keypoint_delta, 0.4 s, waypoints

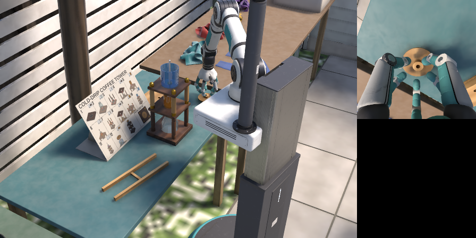R 163 1388 2160, 0 100 0, -72 0 70, 50, tips 0 -33 147, 31 -10 146, 19 26 146, -19 27 147, -31 -10 146. Base. Camera 1438, 0 59 81, 100 0 0

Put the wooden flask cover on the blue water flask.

R500501499502500498496500504t500500499i500500500m500500500r500500500l500500500 B501500500
